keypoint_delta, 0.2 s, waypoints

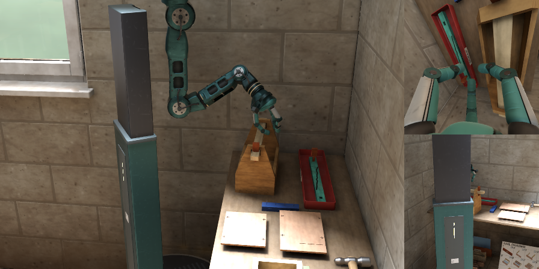R 262 686 1700, 36 93 -7, -53 27 81, 30, tips 0 -24 152, 20 12 152, -20 12 152. Base. Camera 921, -1 38 92, 100 1 0

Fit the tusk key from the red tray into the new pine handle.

R534526523510497516504498499t500500500i500500500m500500500 B500500500
